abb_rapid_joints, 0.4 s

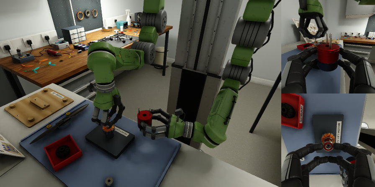R joints -9 -11 47 76 121 147 -51, 470 -134 117, 0 0 -100, -100 -2 0, 21, tips 19 -18 131, 18 19 131, -18 6 130, -18 -6 130. L joints 0 -12 -8 89 122 -88 4, 369 -42 90, 29 -96 0, -96 -29 0, 50, tips 19 32 146, 18 -34 146, -18 -34 146, -18 33 145. Torso joints 830. Base. Camera 784 212 549, -69 -46 -56, -56 83 0
T_ROB_R: MoveAbsJ [-9.4,-10.5,47.0,75.8,120.6,147.0,-51.2], vmax, fine, tool0;
T_ROB_R: g_MoveTo 20.8;
T_ROB_R: Set_thumb [18.6,-17.7,130.7];
T_ROB_R: Set_index [18.4,19.1,130.7];
T_ROB_R: Set_middle [-18.4,6.1,129.5];
T_ROB_R: Set_ring [-18.4,-6.1,129.6];
T_ROB_L: MoveAbsJ [0.1,-12.2,-7.8,89.5,121.9,-88.3,4.5], vmax, fine, tool0;
T_ROB_L: g_MoveTo 49.9;
T_ROB_L: Set_thumb [18.9,32.3,145.7];
T_ROB_L: Set_index [18.4,-33.5,145.7];
T_ROB_L: Set_middle [-18.4,-33.6,145.9];
T_ROB_L: Set_ring [-18.4,32.8,145.4];
Set_torso [830.0];
Set_base [0.0,0.0,0.0];

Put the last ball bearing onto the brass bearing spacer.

T_ROB_R: MoveAbsJ [-9.4,-10.4,46.0,76.2,121.4,146.0,-50.3], vmax, fine, tool0;
T_ROB_R: g_MoveTo 5.9;
T_ROB_R: Set_thumb [18.6,-13.7,129.0];
T_ROB_R: Set_index [18.4,12.9,128.4];
T_ROB_R: Set_middle [-18.4,2.0,127.6];
T_ROB_R: Set_ring [-18.4,-2.0,127.6];
T_ROB_L: g_MoveTo 35.4;
T_ROB_L: Set_thumb [18.8,-8.2,127.2];
T_ROB_L: Set_index [18.4,22.2,115.4];
T_ROB_L: Set_middle [-18.4,22.3,114.9];
T_ROB_L: Set_ring [-18.4,-22.3,115.4];
